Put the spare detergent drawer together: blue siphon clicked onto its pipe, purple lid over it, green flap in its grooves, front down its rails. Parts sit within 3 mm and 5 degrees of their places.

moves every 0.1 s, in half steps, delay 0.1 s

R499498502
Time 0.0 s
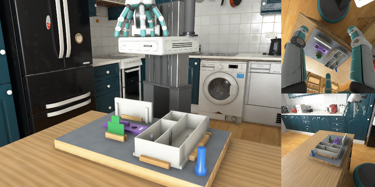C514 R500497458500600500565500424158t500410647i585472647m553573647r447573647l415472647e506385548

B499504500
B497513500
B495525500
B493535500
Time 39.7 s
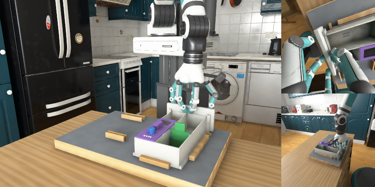C514 R539557422498600503402497521078t500436646i513496645m508511646r463551647l489496647e534408475

Ri501499503l504502500
Ri510496501m506509500l495499500
Ri510496500l490497500
Ri510497499m506509499
Ri510497499m507510500l490496500
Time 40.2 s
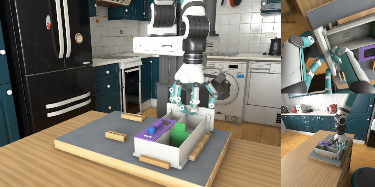C514 R539557422498600503402497521081t500436646i518494647m511515646r463551647l486496647e534408475

R501498504m505506500l492497499
Ri504499500m502503501l496499499
hold
hold
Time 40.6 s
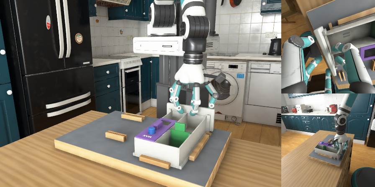C514 R539557423498600503402497521089t500436646i529491646m518525646r463551647l475492647e534408475

hold
hold
R499474502t500510500i522493500m514519500r505493500l474491500
R501448504t500506500i525492500m516521500r503495500l471490500
R508430515498500500500t500503500m513518499r502497499l475492499
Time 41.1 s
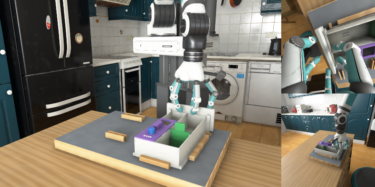C514 R539554422498600503402497521090t500442647i540487647m524534647r465548647l463488648e533407476

R515424529i510496499l488496499
R523424544498500499500r500501500
R530430555497500497500i502499500
R526444549497500497500
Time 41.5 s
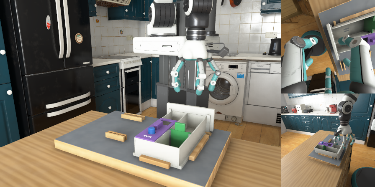C514 R543538429498600501402498521100t500442646i554482646m534546646r466547646l445482647e533397490

R519460537
R511478520
R504492507501500498500
hold
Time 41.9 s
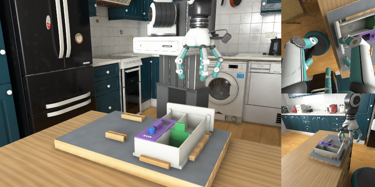C514 R547531436499600500402500521100t500442647i555482647m534547646r466547647l445482647e533391502

hold
hold
hold
hold
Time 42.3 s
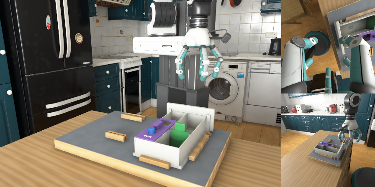C514 R547531436500600500402500521100t500442647i555482647m534547646r466547647l445482647e533391502

hold
hold
hold
hold
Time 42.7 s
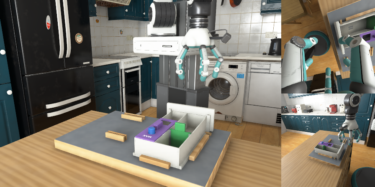C514 R547531436500600500402500521100t500442647i555482647m534547646r466547647l445482647e533391501

hold
hold
hold
hold
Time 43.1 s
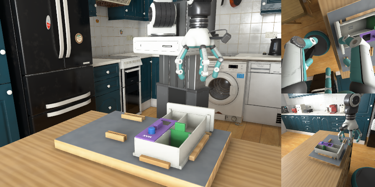C514 R547531436500600500402500521100t500442647i555482647m534547646r466547647l445482647e533391501

done
